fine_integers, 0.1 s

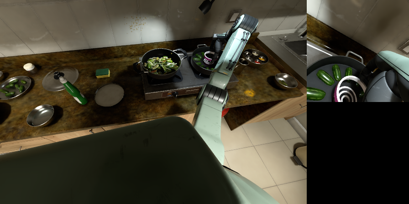R 573 623 1040, 0 0 -100, 33 94 0, 53, tips 20 6 148, 20 103 150, 8 53 80, -13 50 71. Base. Head 76 58. Camera 47 67 1526, 13 51 -85, 97 -24 0
57286,62253,103966,-5303,-30931,-49,5288,2001,606,14845,1980,10338,14967,820,5270,8001,-1334,5050,7061,0,0,0,13280,10115

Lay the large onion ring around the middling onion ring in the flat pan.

57269,62178,102943,-5306,-30933,-53,3802,1941,1013,14864,2002,9966,15063,816,5273,8082,-1332,5053,7054,2,0,3,13276,10108
